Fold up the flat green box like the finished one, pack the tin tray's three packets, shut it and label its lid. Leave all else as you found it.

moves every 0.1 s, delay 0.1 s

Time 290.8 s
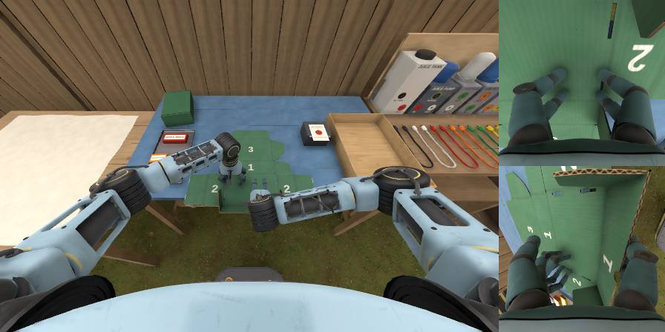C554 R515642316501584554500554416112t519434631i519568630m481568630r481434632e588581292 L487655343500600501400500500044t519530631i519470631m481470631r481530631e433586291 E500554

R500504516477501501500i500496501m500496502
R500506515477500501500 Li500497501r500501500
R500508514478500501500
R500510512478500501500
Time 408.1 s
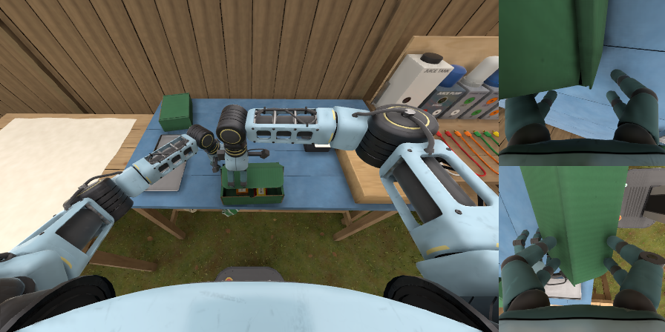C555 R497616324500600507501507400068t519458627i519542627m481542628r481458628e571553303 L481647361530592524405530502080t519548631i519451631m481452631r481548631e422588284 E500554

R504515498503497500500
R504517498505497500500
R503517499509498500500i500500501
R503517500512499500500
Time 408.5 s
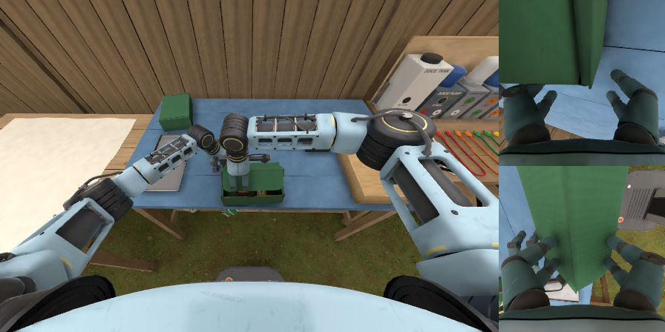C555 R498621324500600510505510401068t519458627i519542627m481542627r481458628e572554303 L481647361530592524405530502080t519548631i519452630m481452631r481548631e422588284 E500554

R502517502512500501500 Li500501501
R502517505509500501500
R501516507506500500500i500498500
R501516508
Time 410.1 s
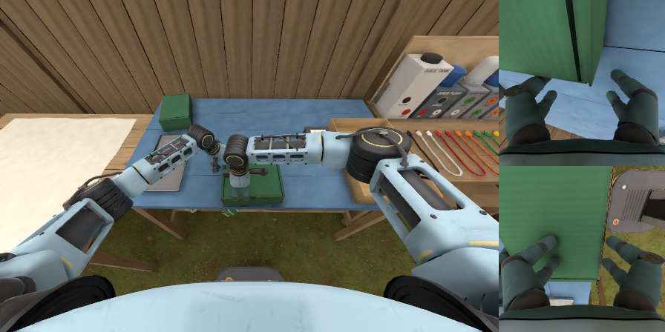C555 R498638322501600500505500400067t519458628i519541628m481539627r481457628e569564302 L481647361529592525405530503079t519548631i519452631m481452631r481548631e422588284 E500554

Rr500504500
R501503497498500500500
Rm500501500
R501502497m500501500
R501495497e497495502
R501487498t500501501
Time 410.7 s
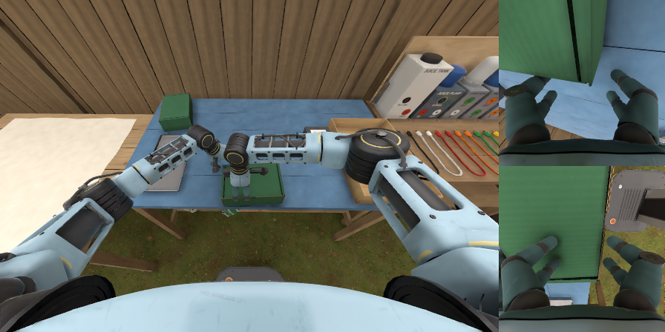C555 R498638322500600498505498400067t519459627i519542628m481542628r481457627e569564302 L481647361530592525405530503080t519548631i519452631m481452631r481548631e422588284 E500554

R500479499
R500476499t500498500r500499500
R500483499r500497500
R501491499
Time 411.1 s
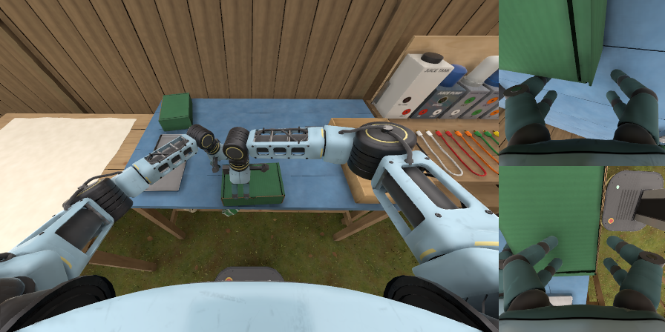C555 R498633321500600497505497400066t519460628i519542628m481542628r481461627e570561302 L481647361530592525405530503080t519548631i519452631m481452631r481548631e422588284 E500554

hold
hold
hold
hold
hold
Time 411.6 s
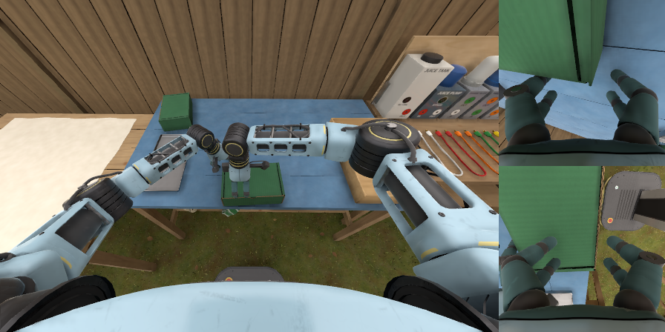C555 R498630321501600497505497400067t519458627i519542628m481542628r481458627e570560302 L481647361530592525405530503080t519548631i519452631m481452631r481548631e422588284 E500554

R501499498
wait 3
Rt500498500i500501500m500501500r500499500
Rt500493503i500507503m500507503r500493503
Rt500484504i500516504m500516504r500484504
Rt500480503i500521503m500521503r500479503
Rt500486502i500518501m500518501r500482501
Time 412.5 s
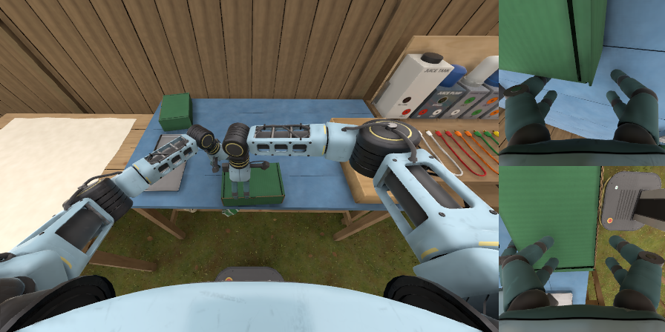C555 R498630321501600497505497400081t519451630i519548630m481548630r481452630e570560302 L481647361529592525405530503080t519548631i519452631m481452631r481548631e422588284 E500554

Rt500490500
hold
hold
hold
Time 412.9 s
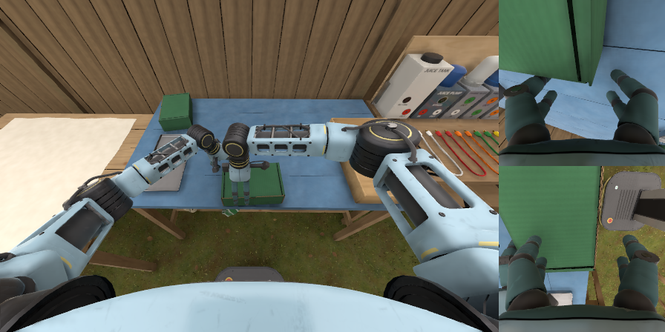C555 R498630321501600497505497400112t518434631i519566631m481566631r481434631e570560302 L481647361529592525405530503080t519548631i519452631m481452631r481548631e422588284 E500554

R517495501508500500500t500512500i500487500m500487500r500513500 L491490505500501500500t500496500i500504500m500505500r500495500
R533491504515501500500 L482481509500502500500
R545487506521501500500t500511499i500488500m500488500r500512500 L476474508500506502500t500496500i500504500m500505500r500495500
R548486506522501500500t500510500i500489500m500489500r500511500 L477473501500510503500t500501500i500500499m500501500r500499500
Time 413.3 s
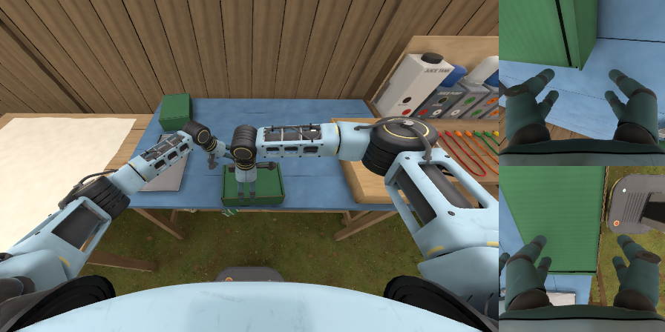C555 R505629323500600508504508400095t518444632i519556631m481556631r481444631e576558302 L478643363530592524405530504074t519545631i519454631m481456631r481544631e421586284 E500554

R548486506522501500500t500511500i500488500m500489500r500512500 L478473494500515505500t500494500i500510500m500510500r500490500
R547487506522501500500t500512500i500488500m500489500r500512500 L479474489500519506500t500498500i500503500m500501500r500499500
R547487506522501500500t500511500i500489500m500489500r500511500 L479475486500521506500t500493500i500511500m500511500r500489500
R547487507522501500500t500511500i500489500m500489500r500512500e542490477 L480475485500522507500t500501500i500498500m500497500r500503500
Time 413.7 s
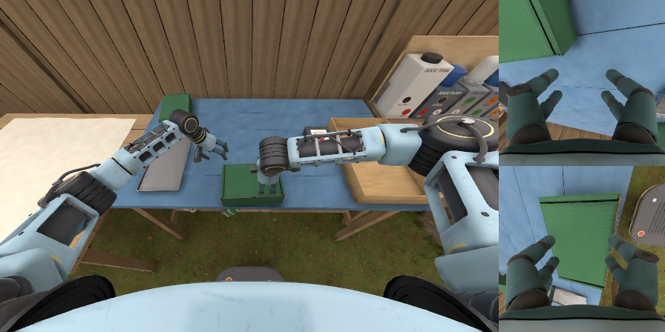C555 R522624326500594535503535406070t519457631i519543631m481544631r481457631e593553298 L469634361528594519405524522065t519541631i519460631m481461631r481539631e415582285 E500554

R548489510521501500500t500512500i500489500m500489500r500512500 L480475484500522507500e484482499
R550492515520501499500t500512500i500488500m500488500r500512500 L481475484500522507500e486483499
R553497520518501499500t500512500i500488500m500488500r500512500 L485477482500522507500
R555501525516501499500t500505500i500495500m500493500r500505500 L490480481500522506500i500499500
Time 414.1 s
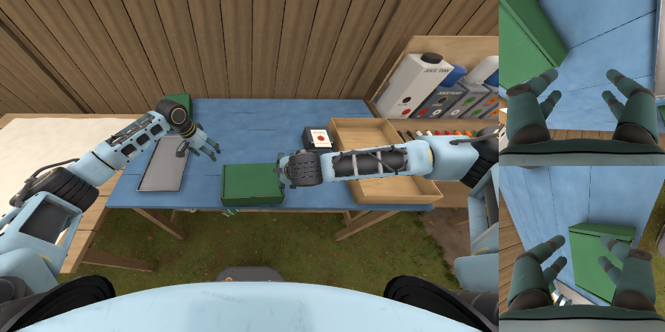C555 R539620331500582557502557418044t519471631i519531631m481532631r481470631e608550289 L462626356525596512413516546067t519542631i519459631m481459631r481541631e409576284 E500554

R557503528515501500500t500504500i500494500m500494500r500506500 L498484479500522506500
R558504529515501500500t500503499i500495499m500496499r500504499 L504487478500522507500
R558504529516501500500t500508498i500488497m500489497r500512497 L508490476499522507500
R558504529516501499500t500501500i500498500m500498500r500501500 L510491475499521507500
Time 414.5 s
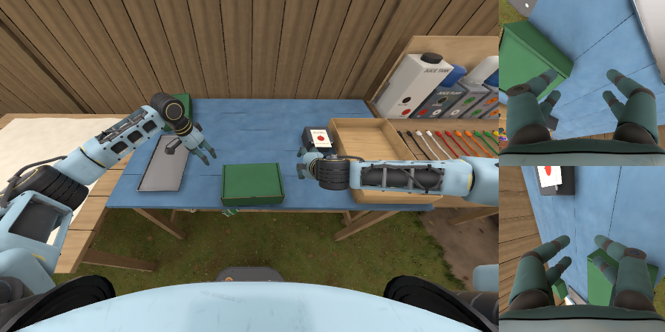C555 R558621342500570571501571430031t519477631i519524631m481524631r481476631e621552275 L462620348519598507427510568068t519542631i519458631m481458631r481542631e406573283 E500554

R558504529516501499500 L510491475500521507500
R557504529515500500500m500503501r500496501 L510490476500521506500
R554507529515500500500 L509491476500522506500
R549512529516501500500 L510491475499522506500
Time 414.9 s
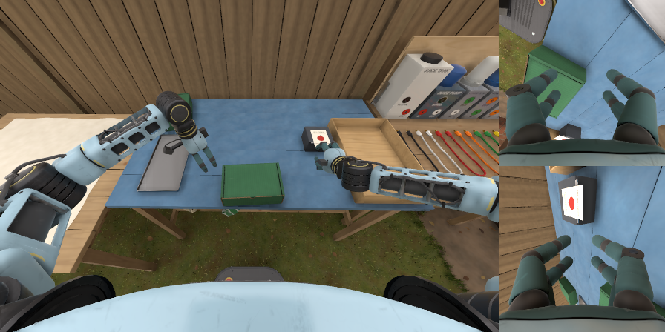C555 R578622353500556583501583444029t519477631i519522631m481522631r481477631e627554264 L465617340512599503447504584068t519542631i519458631m481458631r481542631e406572283 E500554

R537524529518501500500 L510491475500522507500
R523534527518501500500e485526523 L510491476500522507500
R510529518513500500500 L509491476500522507500
R502516509 L509491477499520506500
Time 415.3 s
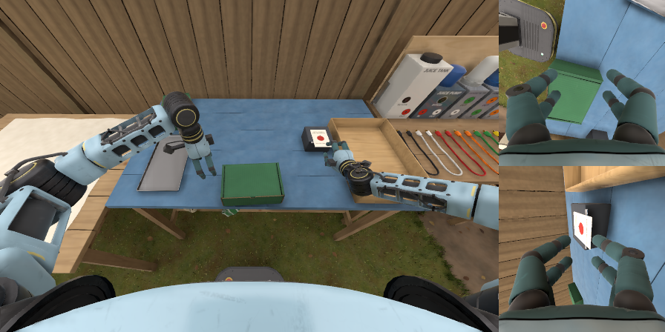C555 R591631364501538592500592462029t519477631i519523631m481523631r481477631e626560264 L468614332504600501471500596068t519542631i519458631m481458631r481542631e406571284 E500554

L506493483499514504500
R499500499501501500500
L500499496
hold
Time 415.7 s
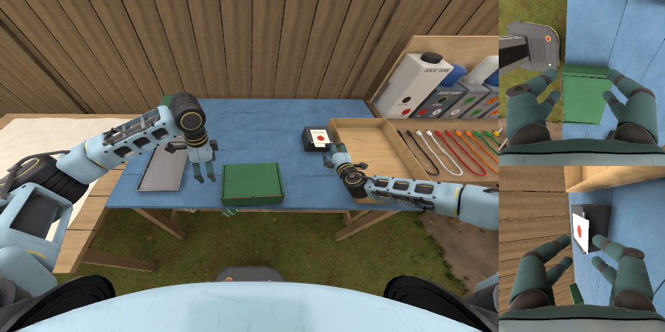C555 R591633365501534594500594466029t519477631i519523631m481523631r481477631e624563267 L471612327500600500487500599068t519542631i519458631m481458631r481542631e407570286 E500554

hold
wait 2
R498498499
hold
hold
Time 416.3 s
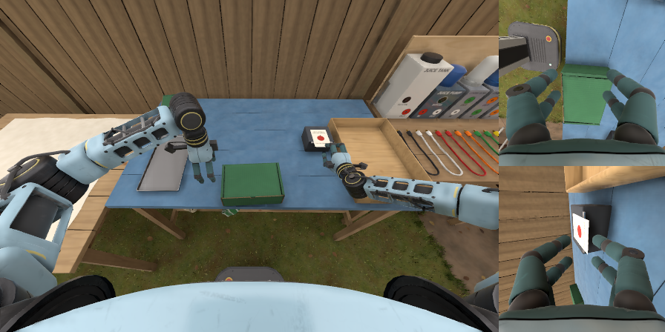C555 R591633365501534594500594466029t519477631i519523631m481523631r481477631e624563268 L471612327500600499486500599068t519542631i519458631m481458631r481542631e407570286 E500554

R498499500
hold
R499499499
R500501500t500505500i500495500m500495500r500505500
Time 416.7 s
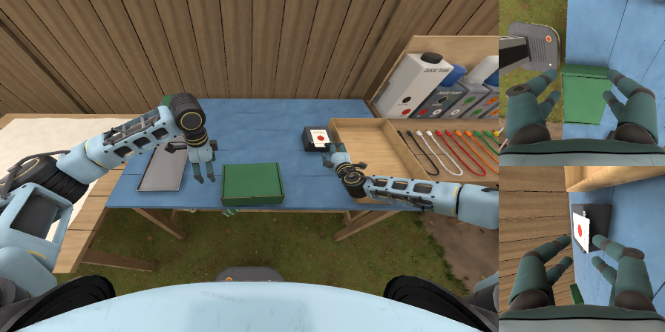C555 R590633365501534594500594466029t519477631i519523631m481523631r481477631e624563268 L471612327500600499486501599068t519542631i519458631m481458631r481542631e407570286 E500554

R500510509
R499519518500499500500t500501500i500498500m500499500r500501500
R499520523t500506498i500490497m500491497r500509497
R499514521t500501500i500499500m500499500r500501500
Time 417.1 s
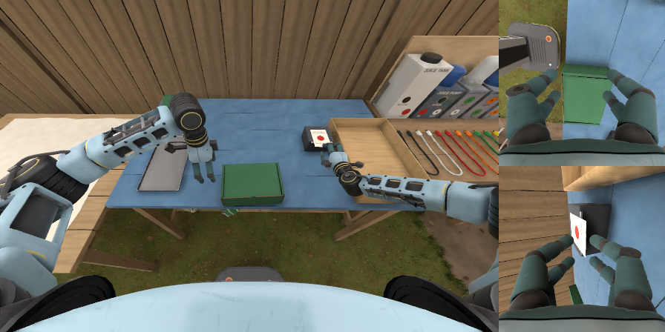C555 R590637370501534594500594466022t519481631i519519631m481520631r481480631e622565271 L471612327500600500486500599068t519542631i519458631m481458631r481542631e407570286 E500554

R500507519
R500503517500500500500
R500501511r500499501
hold
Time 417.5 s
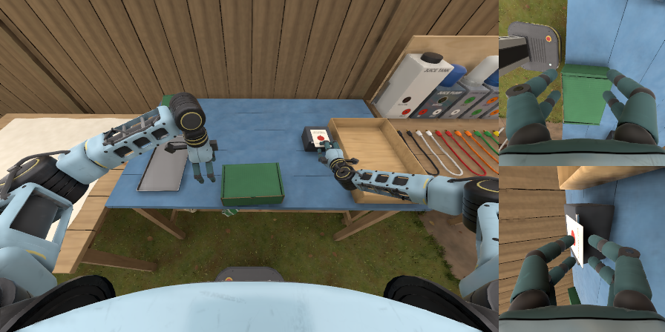C555 R590640377500534594500594466019t519482631i519517631m481518631r481482631e617568275 L471612327500600500486500599068t519542631i519458631m481458631r481542631e407570285 E500554

hold
hold
Rt500505500i500495500m500495500r500505500
hold
Rt500506500i500495500r500505500
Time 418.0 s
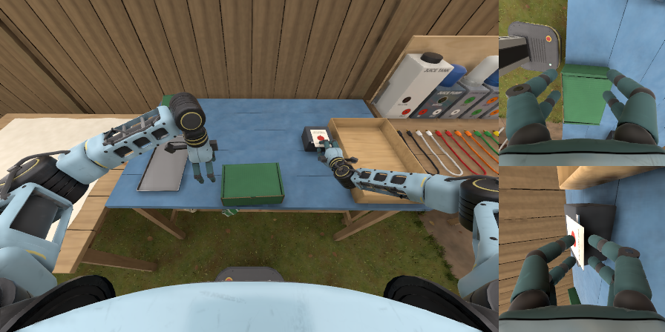C555 R590640377500534594500594466015t519484631i519516631m481516631r481484631e616569276 L471612327500600499486500599068t519542631i519458631m481458631r481542631e407570285 E500554

Rt500506500i500495500m500495500r500505500
Rt500505500i500495500m500495500r500505500
Rt500506500i500495500m500495500r500505500
Rt500506500i500495500m500495500r500505500
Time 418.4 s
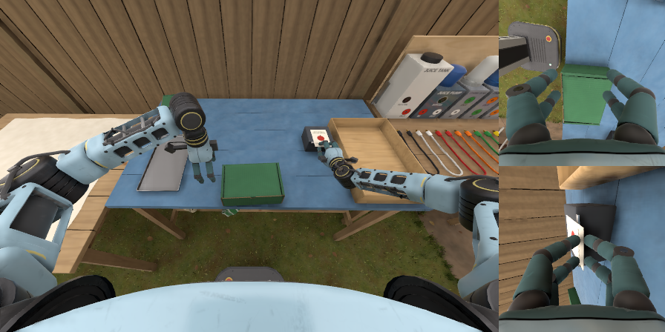C555 R590640377500534594500594466003t519491631i519510631m481511631r481489631e616569276 L471612327500600499486501599068t519542631i519458631m481458631r481542631e407570285 E500554

Rt500504500i500495500m500495500r500505500
Rt500501500i500498500m500497500r500503500
Rt500504498i500493497m500495498r500505498
Rt500508496i500489494m500491495r500509495
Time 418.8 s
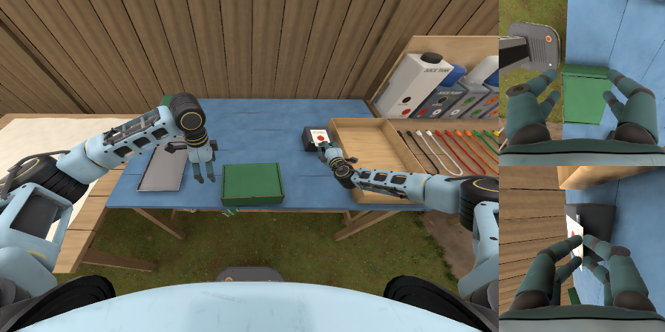C555 R590640377500534594500594466000t518493632i519508632m481508632r481493632e617569276 L471612327500600500486500599068t519542631i519458631m481458631r481542631e407570286 E500554

Rt500510495i500486492m500488493r500512493
R499498499i500487493
R499493496
R499486493t500508496m500489495
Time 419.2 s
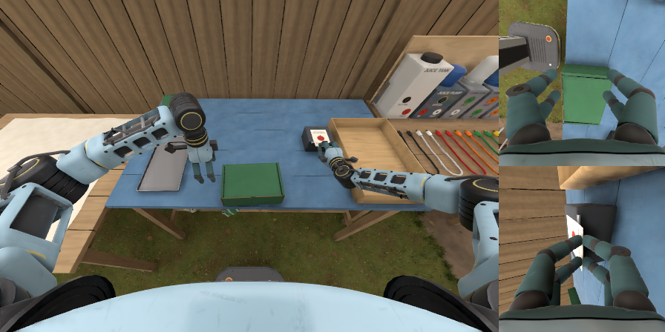C555 R590640377501534594500594466000t518495631i519507631m481507630r481494630e616568276 L471612327500600499486501599068t519542631i519458631m481458631r481542631e407570285 E500554

R499480489r500510495
R500474485
R500469482
R500466480
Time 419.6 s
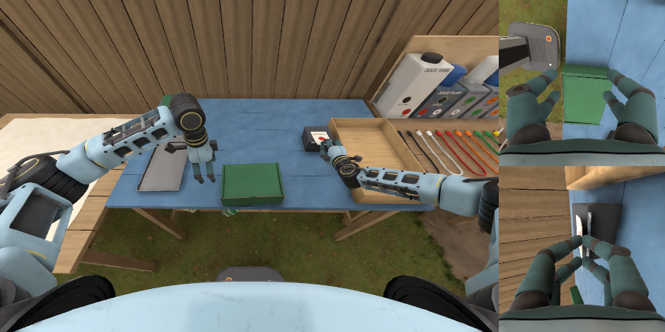C555 R590633374501535594500594465000t518495631i519506631m481506630r481494630e620565273 L471612326500600499486501599068t519542631i519458631m481458631r481542631e407570285 E500554

R499461478
R497459473
R492467462
R486480451
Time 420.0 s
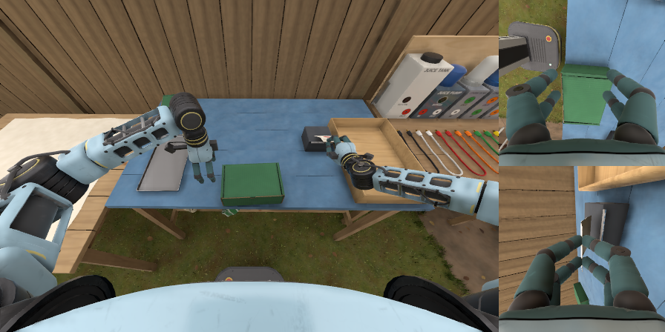C555 R590620365501535594500594465000t518495631i519506631m481506630r481494630e627558264 L471612327500600499486501599068t519542631i519458631m481458631r481542631e407570285 E500554

R482492442501499500500
R481497442
R485499458
R492500478
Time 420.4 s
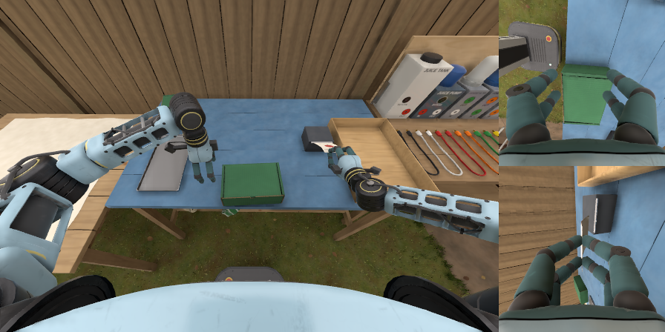C555 R584617347500534594501594466000t518495631i519506631m481506630r481494630e631556252 L471612327500600499486501599068t519542631i519458631m481458631r481542631e407570286 E500554

hold
hold
hold
hold
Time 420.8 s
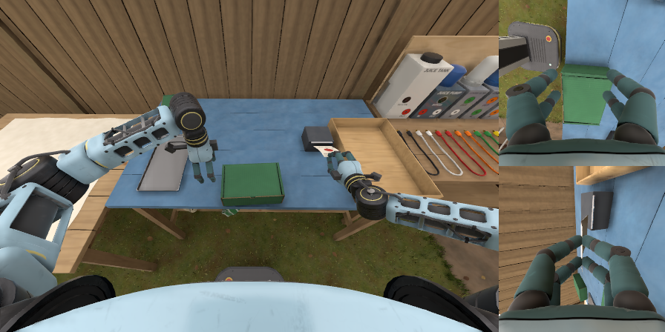C555 R583617344500534594500594466000t518495631i519506631m481506630r481494630e632556250 L471612327500600499486501599068t519542631i519458631m481458631r481542631e407570286 E500554

hold
hold
R499500499
hold
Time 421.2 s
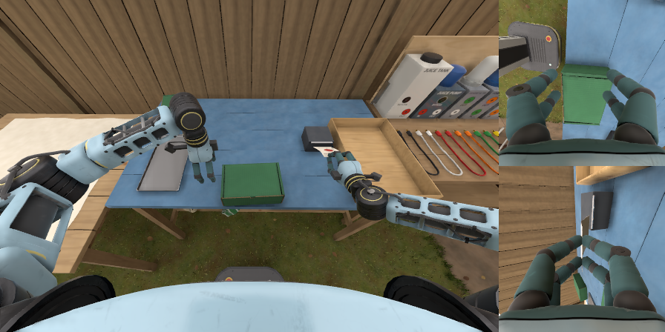C555 R583617344500534594500594466000t518495631i519506631m481506630r481494630e632556250 L471612327500600500486500599068t519542631i519458631m481458631r481542631e407570286 E500554

hold
hold
R477499496500499500500e496501517
R455499494500498500500e490506533
R438499493e484510547
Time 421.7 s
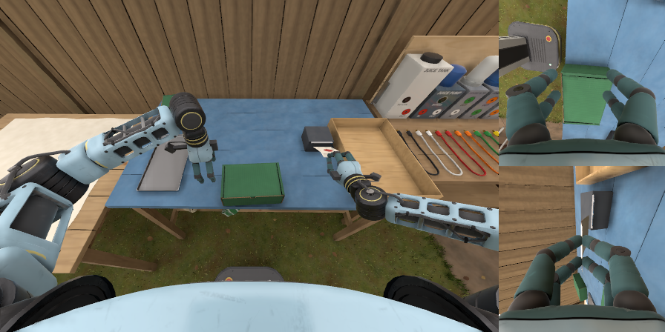C555 R581617343500534594500594466000t518495631i519506631m481506630r481494630e632557251 L471612327500600500486500599068t519542631i519458631m481458631r481542631e407570286 E500554

R434499493500498500500
R433499493500497500500
R433499492
R434499490500497500500
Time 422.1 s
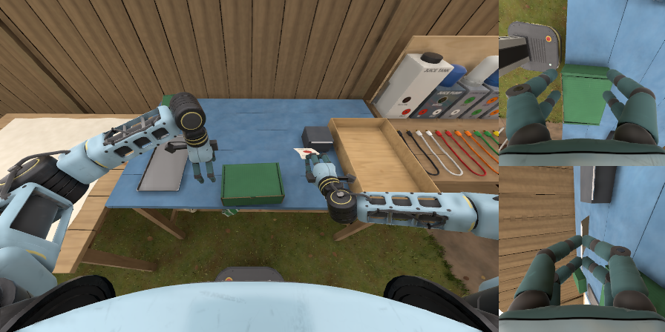C555 R560617341497534594501594466000t518495631i519506631m481506630r481494630e625561268 L471612327500600499486501599068t519542631i519458631m481458631r481542631e407570286 E500554

R434499488e456521545 L502500501501500500500
R435499484499498500500e452520541 L513503515503501500500
R436500480 L526506530505502500500
R438501477 L537509541506503500500
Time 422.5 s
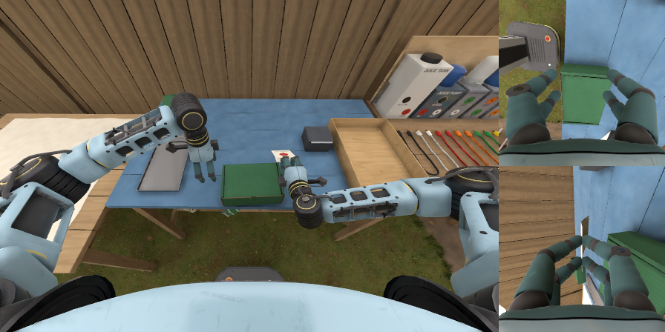C555 R537617337495534594502594466000t518495631i519506631m481506630r481494630e610569284 L472612328500600501487499599068t519542631i519458631m481458631r481542631e409570287 E500554

R440502476499500500500 L541509545507504501500
R446506477497500500500 L541509546507504501500
R455512480495499500500t500509495m500490495 L541510544508504500500
R471520486493499500500 L541515538507503500500
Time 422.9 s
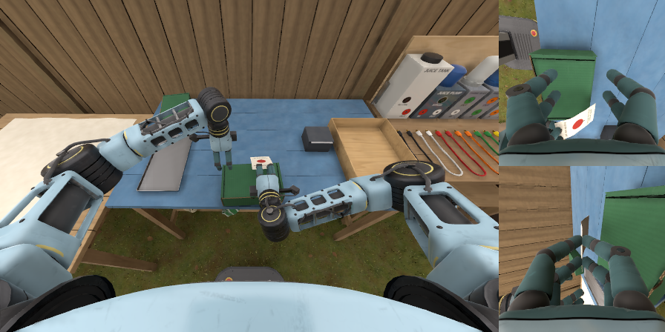C555 R515618329495536593503593464000t518495631i519506631m481506630r481494630e590578292 L485616344499600506491493599068t519542631i519458631m481458631r481542631e424570295 E500554

R486526492491499500500 L542522529506502500500
R496526495488500500500 L543531518
R500521496485500500500 L542537508503501500500
R501517495482500499500 L529532502
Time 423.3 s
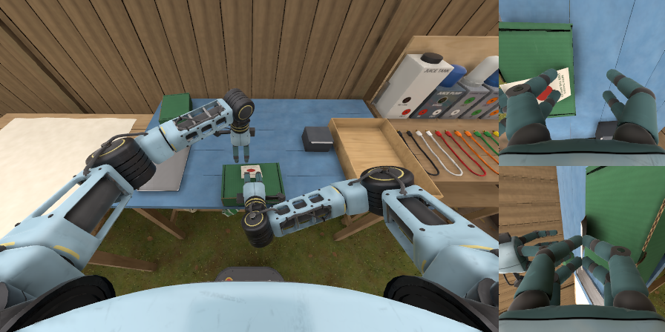C555 R508626325495545589503589455000t518495630i519506631m481506630r481494630e583583292 L499623355499599512493488599068t519542631i519458631m481458631r481542631e442570299 E500554

R500513496481500499500 L515522499
R499508497486500499500 L504515498
L500513498
L499512499
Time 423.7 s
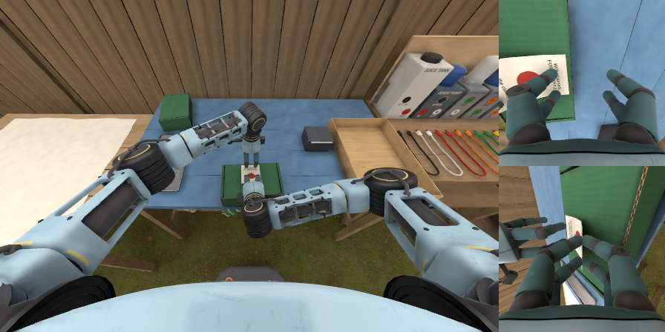C555 R508632324496563578504578437000t518495630i519506630m481506630r481494630e584583291 L506633356499599513494487599068t519542631i519458631m481458631r481542631e450573298 E500554

L499511499
L500508499
hold
hold
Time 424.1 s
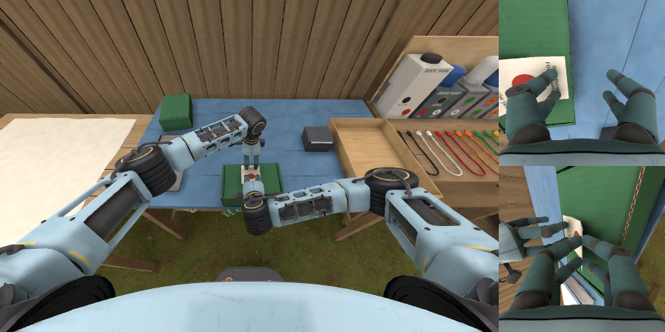C555 R508632324496564577504577436000t519495630i519506630m481506630r481494630e585583292 L506636357499599513494487599067t519542631i519459631m481459631r481542631e451574298 E500554

hold
Rt500504498i500494497m500495498r500505498
Rt500500501i500501500m500501500r500499500
Rt500498500i500502500m500502500r500498500 Li500498501m500498501
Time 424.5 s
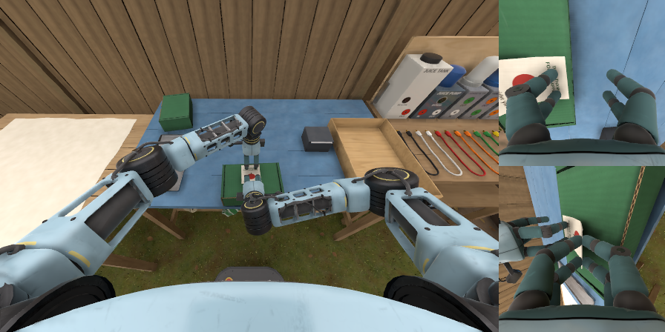C555 R508632324496564577504577436000t519495630i519506630m481506630r481494630e585583292 L506636357499599512494488599067t519542631i519459631m481459631r481542631e451574298 E500554

Rt500496500i500504500m500504500r500496500
Rt500488499i500511500m500510500r500489500
Rt500488500i500514500m500512500
Ri500513500m500508500
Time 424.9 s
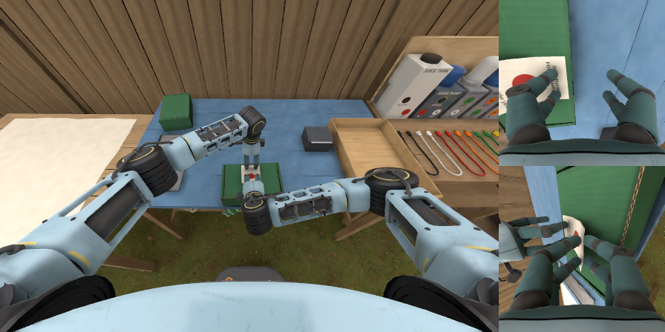C554 R508632324496564577504577436005t519490631i519511631m481511630r481490631e585583292 L506636357499599512494488599067t519542631i519459631m481459631r481542631e451574298 E500554

Ri500510499
Rr500498500
Ri500504500m500500501 Lm500498501
hold
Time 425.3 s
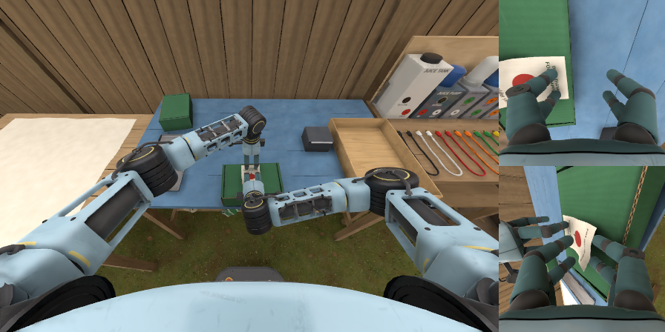C555 R508632325496564577504577436025t519481631i519523630m481519630r481482631e585583292 L507636357499599512494488599068t519542631i519458631m481458631r481542631e451574298 E500554

Ri500501500
R501500496i500498500 Li500498500
R501500493501500500500i500495500 Lm500497500
R501500489503500501500e499501500
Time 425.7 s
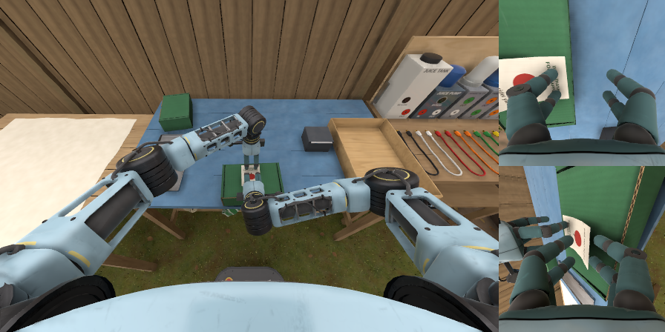C554 R508632324496564577504577436027t519481631i519524631m481519631r481481631e585583292 L506636357499599512494488599067t519542631i519459631m481459631r481542631e451574298 E500554

R501500484504500501500 Li500497500
R501500485504500500500
R500500490
hold
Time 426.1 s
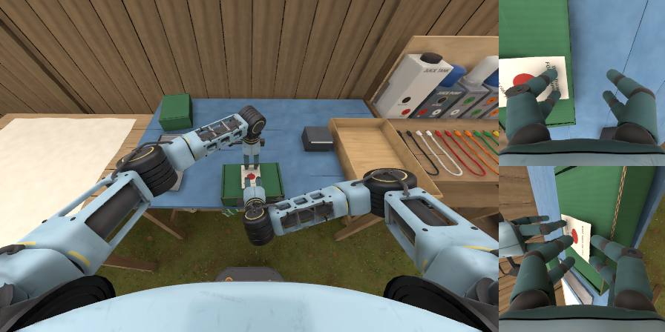C555 R509632320495561579504579439023t519481631i519520631m481519631r481481631e584584291 L506636357499599512494488599068t519542631i519458631m481458631r481542631e451574298 E500554

hold
R500500500 Lm500497501
hold
hold
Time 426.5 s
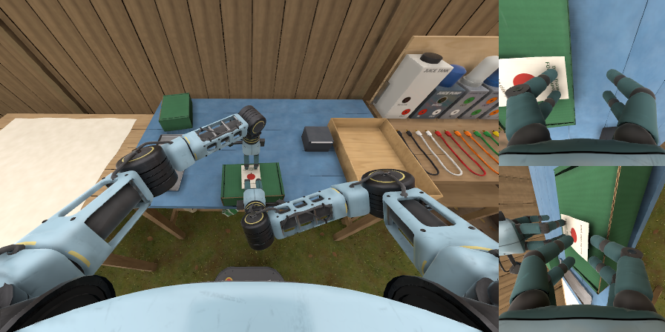C555 R508632319495560580504580440022t519481631i519519631m481519631r481481631e584584291 L506636357499599512494488599068t519542631i519458631m481458631r481542631e451574298 E500554

R500500500
R501500501 Lm500496501
hold
hold
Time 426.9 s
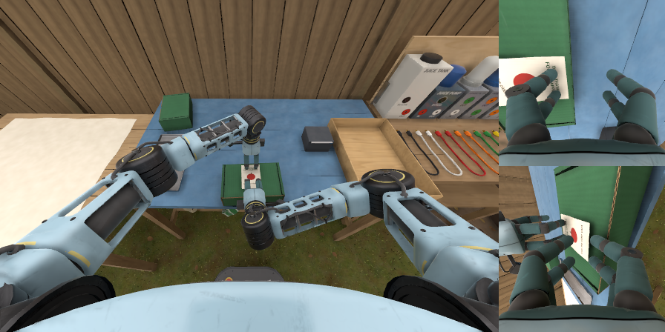C554 R509632319496560580504580440022t519481631i519519631m481519631r481481631e584584291 L506636357500599512494488599068t519542631i519458631m481458631r481542631e451574298 E500554

R500500500
hold
Li500497501m500496500
R501500498
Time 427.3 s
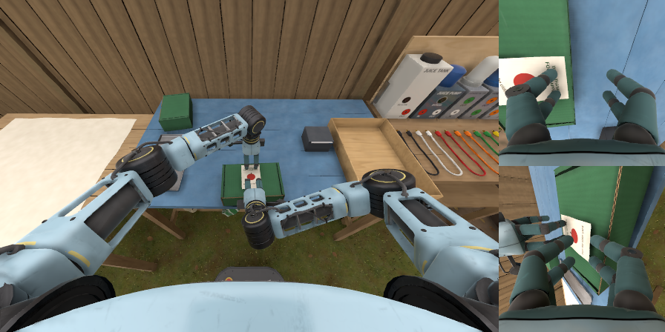C555 R509632319496560580504580440022t519481631i519519631m481519631r481481631e584584291 L506636357500599512494488599068t519542631i519458631m481458631r481542631e451574298 E500554

R509500489497500500500 L500505499
R519500479494500500500 L500504499
R527504474491500500500
R530509475489500499500
